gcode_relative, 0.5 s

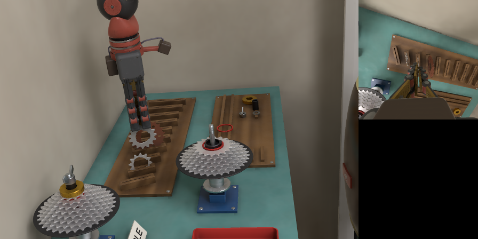R 635 -113 113, 0 -7 -100, 23 -97 6, 1. Base. Camera 446 867 577, 9 -90 -43, -99 -4 -12

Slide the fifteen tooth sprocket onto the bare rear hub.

G91 G1 X-36.7 Y49.3 Z33.5 A-19.5 B-0.8 C-5.0 S0.4
